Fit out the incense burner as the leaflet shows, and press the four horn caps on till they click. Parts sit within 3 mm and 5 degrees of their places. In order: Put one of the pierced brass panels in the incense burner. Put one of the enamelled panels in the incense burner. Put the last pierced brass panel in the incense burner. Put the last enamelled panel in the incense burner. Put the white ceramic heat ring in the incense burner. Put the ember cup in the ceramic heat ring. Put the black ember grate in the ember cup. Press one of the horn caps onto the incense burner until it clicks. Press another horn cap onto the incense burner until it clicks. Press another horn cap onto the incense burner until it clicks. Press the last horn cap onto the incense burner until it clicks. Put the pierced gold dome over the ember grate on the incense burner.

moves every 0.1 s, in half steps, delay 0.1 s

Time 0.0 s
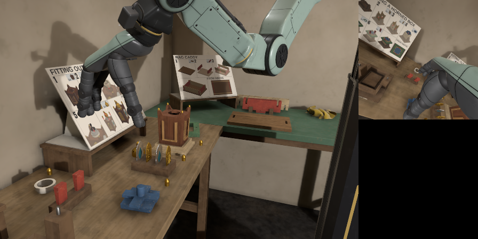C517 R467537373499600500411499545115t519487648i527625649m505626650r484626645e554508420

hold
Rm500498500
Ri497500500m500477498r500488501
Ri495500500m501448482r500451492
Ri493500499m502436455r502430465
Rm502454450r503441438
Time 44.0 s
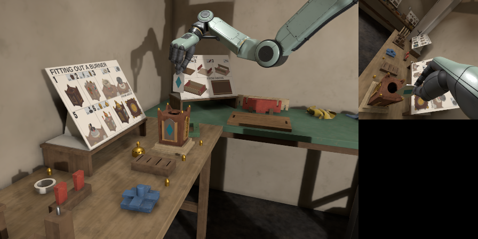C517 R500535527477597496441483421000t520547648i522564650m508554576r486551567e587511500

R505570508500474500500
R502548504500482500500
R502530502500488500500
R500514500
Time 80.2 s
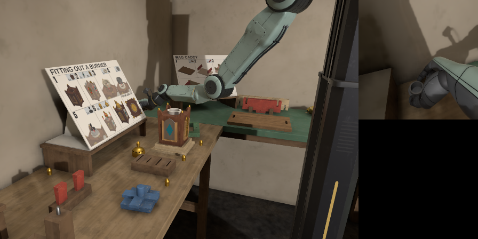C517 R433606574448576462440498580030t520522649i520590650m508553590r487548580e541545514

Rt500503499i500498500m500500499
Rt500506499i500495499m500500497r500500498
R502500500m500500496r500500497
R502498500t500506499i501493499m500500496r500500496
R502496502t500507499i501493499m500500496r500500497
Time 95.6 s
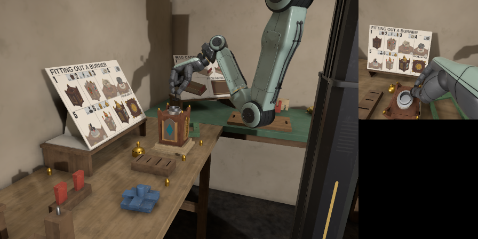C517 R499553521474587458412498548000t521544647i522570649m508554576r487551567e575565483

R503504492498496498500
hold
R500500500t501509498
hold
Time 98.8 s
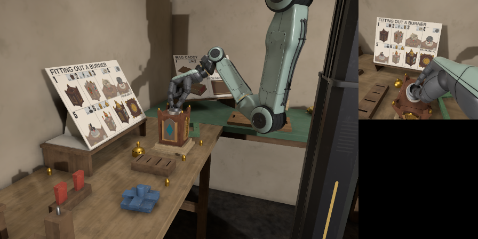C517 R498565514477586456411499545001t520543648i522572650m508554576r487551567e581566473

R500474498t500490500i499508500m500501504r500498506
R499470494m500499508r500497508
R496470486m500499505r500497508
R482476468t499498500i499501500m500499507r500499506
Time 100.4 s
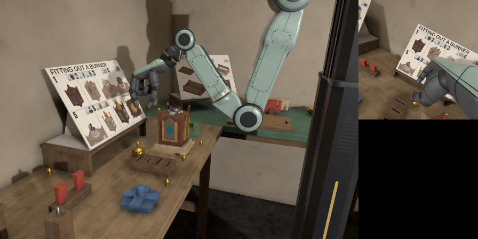C517 R467555470491598481404496527015t519532648i520580650m508552589r487548580e562564472

R424508416522488498500
R419512418522486498500
R416516427520486500500
R410520435520488500500
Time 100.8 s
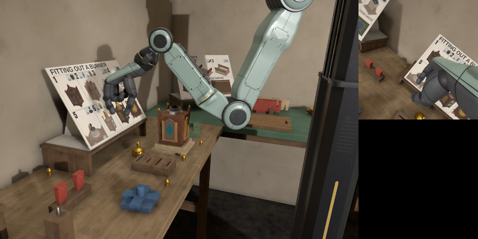C517 R450557452495600498402495517015t519532648i520580650m508552589r487548580e548559464

R405524440522488500500
R402528448522488502500
R401532457521488504500
R404538470519486504500
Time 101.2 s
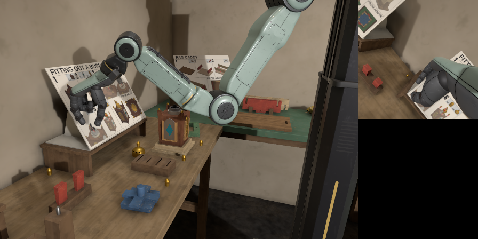C517 R430563440496599514400495507015t519532648i520580650m508552589r487548580e534552455

R410546484519486504500
R415554497521488504500
R422558506519488506500
R431568518519488506500
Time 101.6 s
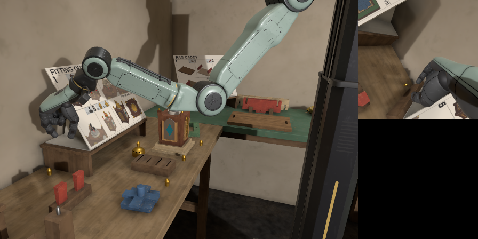C517 R410573437493595529400494496015t519532648i520580650m508552589r487548580e523544450

R441580529519488506500
R454584535519488508500
R468582538517490508500
R481568530513492507500
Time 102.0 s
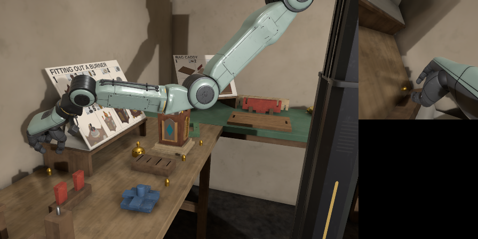C517 R398590442487590542401492487015t519532648i520580650m508552589r487548580e517539449

R490550521509492505500
R498530514506496503500
R501516508
hold
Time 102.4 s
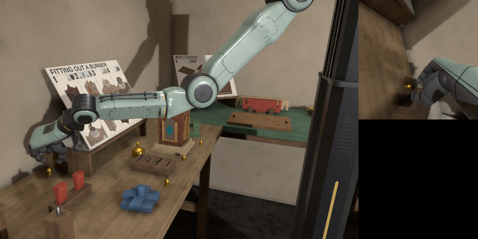C517 R395599446483586548402491482015t519532648i520580650m508552589r487548580e516538450

hold
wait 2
R500500502
R498502502
R492510501
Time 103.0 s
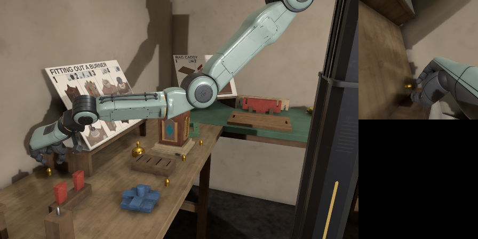C517 R395599446483586548402490482015t519532648i520580650m508552589r487548580e516538450

R486518500
R484524500
R488526503
R494522505
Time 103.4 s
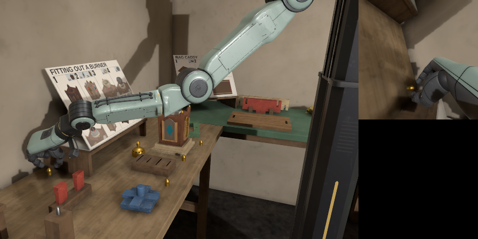C517 R393604446483586548402490482015t519532648i520580650m508552589r487548580e512534449

R500520504
R502514502
R502506502
R500502502
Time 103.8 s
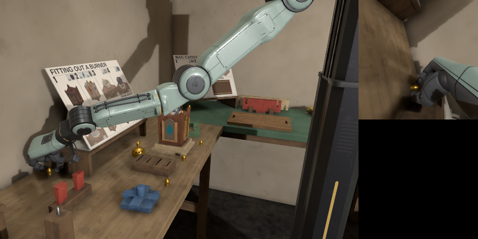C517 R392607447483586548402490482015t519532648i520580650m508552589r487548580e510531449

R500502500
hold
R500500500
hold
R500500500
hold
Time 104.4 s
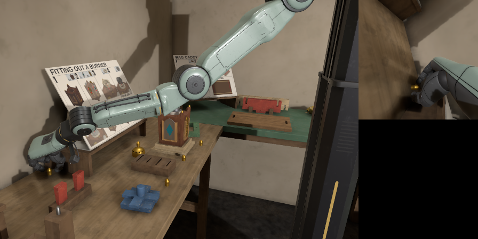C517 R392608447483586548402490482015t519532648i520580650m508552589r487548580e510531449

Rt500504500i500497500
hold
Ri500497500
Rt500503500i500497500
Rt500503500i500497500
Ri500496500
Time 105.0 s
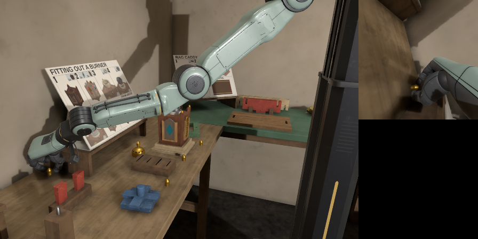C517 R392608447483586548402490482009t519536648i521577650m508552589r487548580e510531449

Rt500503500i500496500
Rt500503500i500496500
Rt500503500i501496500
R500498500t500501500i500498500
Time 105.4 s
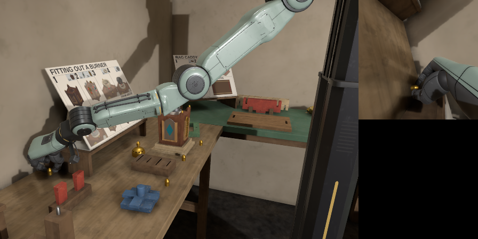C517 R392608447483586548402490482004t520540648i521573650m508552589r487548580e510531449

R504482496t500506498i501493498m500500498r500500498
R511464491t501512496i502488496m500499496r500500496
R522452481t501514496i502486495
R529446475t501514496i502486495m500500496r500500496
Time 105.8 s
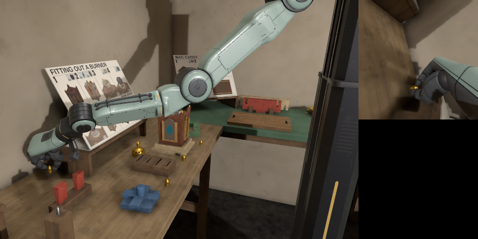C517 R393604446483586547402490482002t519541648i521571650m508552587r487548578e513535449

R535442474m500500496r500500497
R540438476t502514496m500500496r500500497
R544434477m500500496r500501497
R552428478
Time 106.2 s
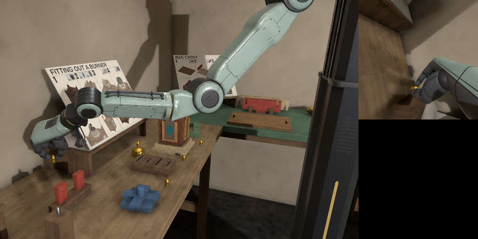C517 R401591441482586547402490482001t519541648i521570650m508552582r487548573e522542449

R561424483m500500496r500501497
R570424494
R577426508500504498500m500501497r500501497
R576434530500510498500
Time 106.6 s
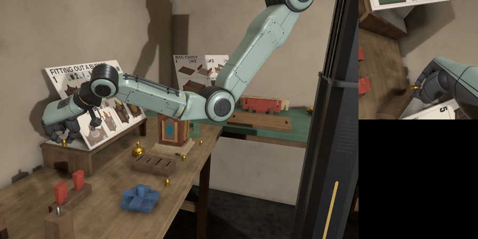C517 R414574437481586547402489482001t519541648i521570650m509552578r487550570e531549449

R572440552502514498500
R562456574502516496500m500501499r500502499
R552472587502518496500
R541486600502518498500
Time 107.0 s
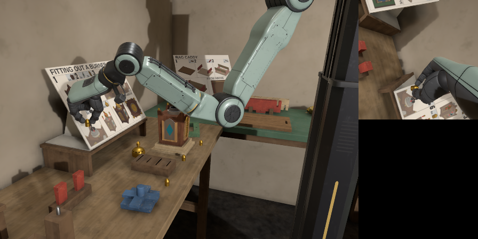C517 R430561448485587548401489489002t519541648i521570650m509554576r487551568e539554452

R534494609502518498500
R530502611502518498500
R526504610502518498500
R521504598502516500500
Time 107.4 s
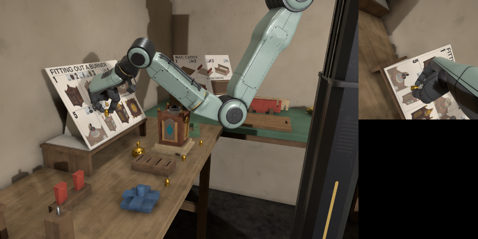C517 R439560471492587549401490502002t519541648i521570650m509554576r487552567e543557460

R517504583502512500500
R514502559502510500500
R514498539502508500500
R510498519
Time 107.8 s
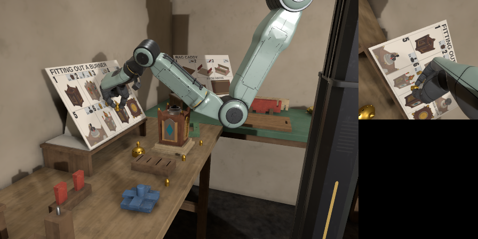C517 R443560489497587550401490511002t519541648i521570650m509554576r487552567e546559466

hold
R500500500
R500500500
hold
B496500500
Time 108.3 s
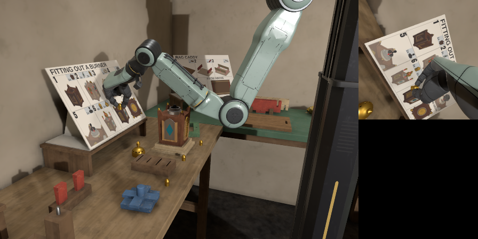C517 R444560491498586551401490513002t519541648i521570650m509554576r487552567e546559466

B485500500
B472500500
B462500500
B454500501
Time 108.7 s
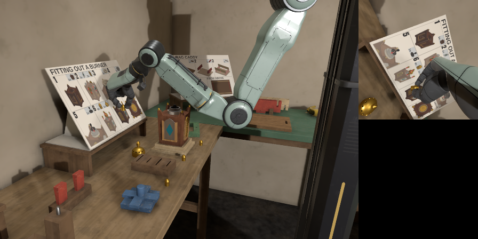C517 R449561490499586550401491513002t519541648i521570650m509554576r487552567e552559464

B449500501
B447500500
B450500500
B456500500
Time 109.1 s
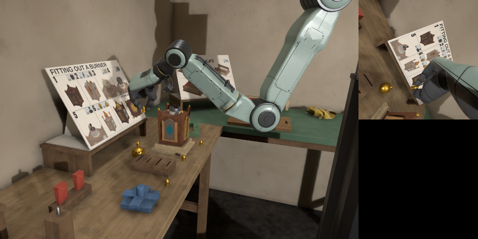C517 R471560483498586551401490513002t519541648i521570650m509554576r487552567e573559458

B465500500
B476500500
Rt503514496 B488500501
hold
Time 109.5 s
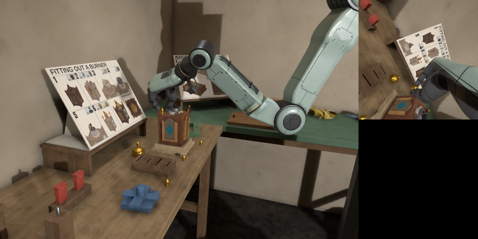C517 R487560478498586551401490513002t519541648i521570650m509554576r487552567e588559453

hold
hold
hold
hold
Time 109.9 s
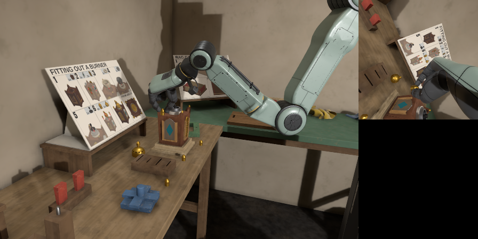C517 R487560477498586551401490513002t520541648i521570650m509554576r487552567e589559453

hold
hold
R498494514
R495486529500502500500
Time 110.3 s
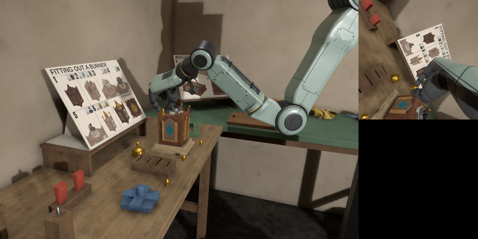C517 R487560477498586551401490513002t520541648i521570650m509554576r487552567e589559453

R491478547500508500500
R487474564500514500500
R484478574500518500500
R482486578500518500500
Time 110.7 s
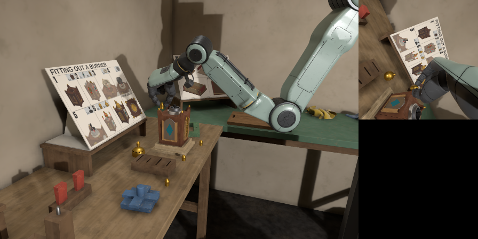C517 R485556487501586551402490518002t520541648i521570650m509554576r487552567e584557456

R485500568500516500500
R488512554500514500500
R492516533502510502500
R496514515502506502500
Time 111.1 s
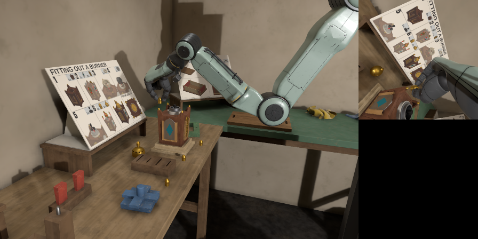C517 R482556502508587549405491531002t520541648i521570650m509554576r487552567e578554460

R500510504
R502504500500500500500
R500502500
hold
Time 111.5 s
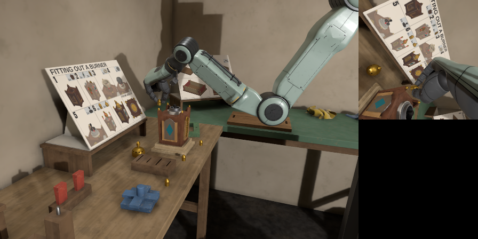C517 R481558504509586550406490533002t520541648i521570650m509554576r487552567e578554461

R500502500
hold
hold
hold
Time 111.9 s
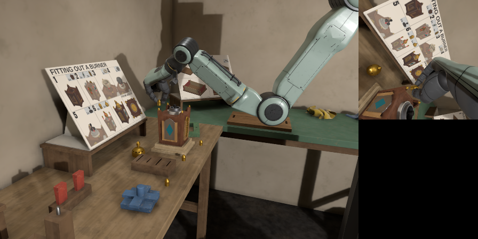C517 R481558504509586550406490533002t520541648i521570650m509554576r487552567e578554461

R498506496t503522492i504479492m500500501r500499501
R495510494t504528489i505474489
R496508496500500502500t504528488i505473488
R498504500t504529488i505473488m500500499
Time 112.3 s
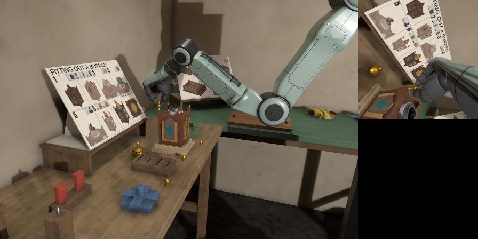C517 R481560503509586550406490533001t520542648i521570650m509554577r487551568e578554460

Rr500501499
R502502502i505472488
R502504500
R500506500
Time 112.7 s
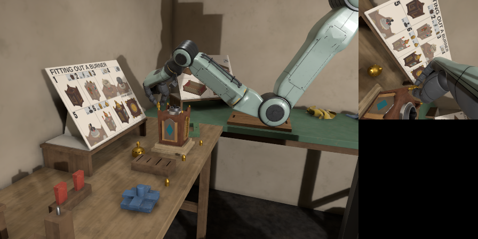C517 R481560504508586550406490533000t520542648i523570650m509554576r487552567e579554460

R500508500
R502510500
R500512502
R500512502
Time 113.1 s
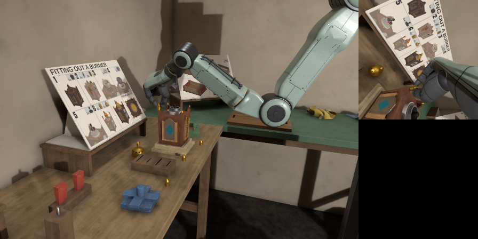C517 R481562504508586550406490533000t520542648i523570650m509554576r487552567e580555460

R500512504
R502514504
hold
hold
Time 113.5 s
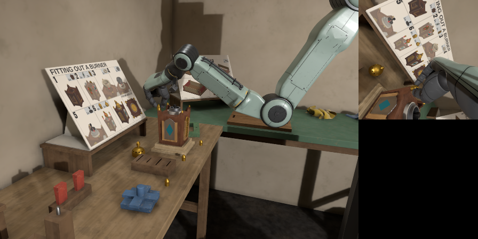C517 R481563504507586550406489533000t519543648i523570650m509554576r487552567e581555460

R500510504t505521492i503479491
R500508504t502507498i501493498
R500506502t500499500i500501500
R502504500
R502502500
R500500500
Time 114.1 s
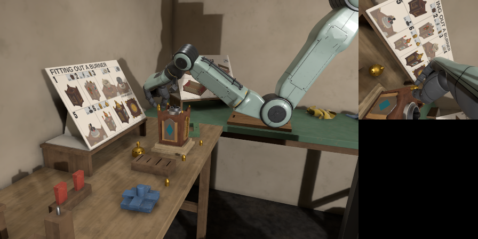C517 R481563504508586550406489533004t519540648i523572650m509554576r487552567e581555460

R500498500
R500496500t500502500i500498500
R500492500
R500488500
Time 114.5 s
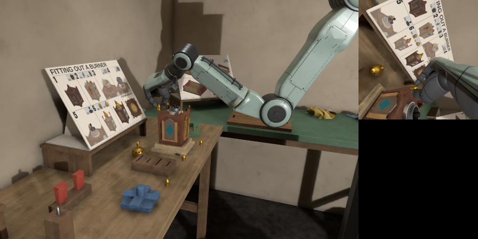C517 R481563504508586550406490533004t519540648i523572650m509554576r487552567e580555460

R500482498t500503499i500498499
R502478498t500502499
R502480498t500499500i499501500m500499505r500498504
R500484500m500499507r500498506
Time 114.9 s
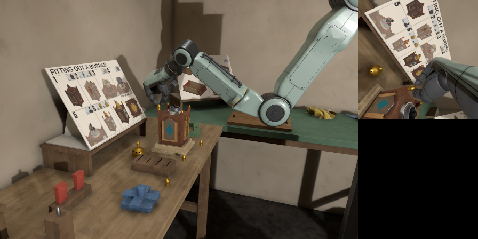C517 R481559503508586550406490533000t519543648i523570650m509554576r487552567e579554460

R500490500r500499506
Ri499501500r500499507
Rm499498505r500499506
Rr500498505
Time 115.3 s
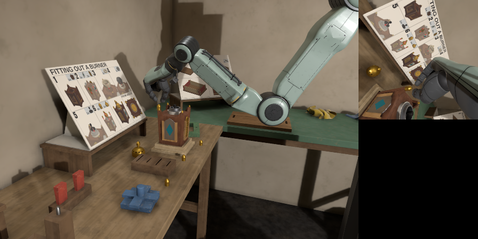C517 R481557503508586550406489533002t519541648i522571650m509553582r487550574e578554460

R500498500t501497501i500503500m500499504
R500486500t500494501i499506500m500500503
R500474502498502500500t500492500i499508500m500501502
R511472507496506500500m500501502
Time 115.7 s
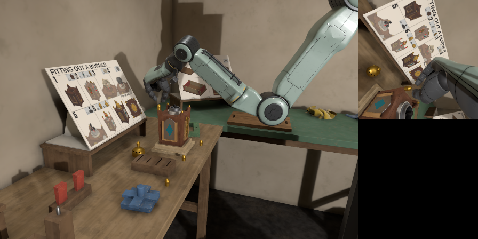C517 R481556503508586550406490533005t519539649i521574650m508551588r487548579e577553460

R524474516492510503500
R545474523489518505500
R563474527487524505500
R576484530485528506500
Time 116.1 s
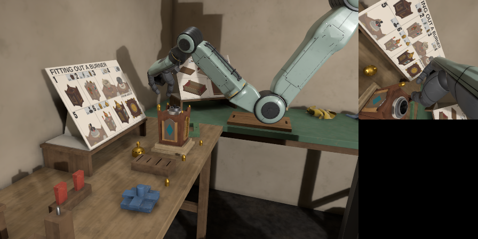C517 R487550506510589544410489541014t519533648i520580650m508552589r487548579e576553462

R582494531483530508500
R584504533483530510500
R582514533485530510500
R578528530485530510500
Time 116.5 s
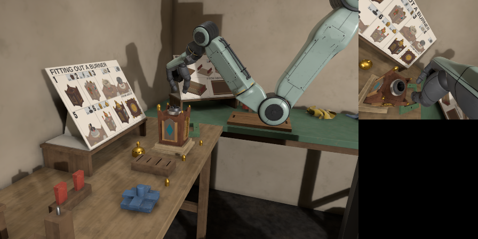C517 R504548512511595530421490561015t519533648i520580650m508552590r487548579e583556466

R573538524485530510500
R567552521487530511500
R560564518487530513500
R550574513489530513500
